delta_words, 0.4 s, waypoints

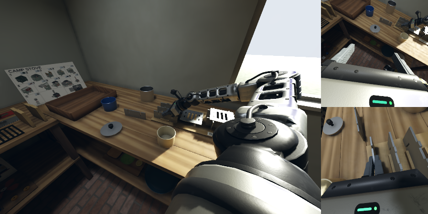R 24 397 542, -68 67 30, 40 0 92, 5. L -297 107 22, 0 61 79, 100 5 -4, 110. Base. Head -51 33. Camera 1215, 0 54 84, 100 0 0

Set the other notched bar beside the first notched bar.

R left 3 up 20 away 2 close 5 B500500500
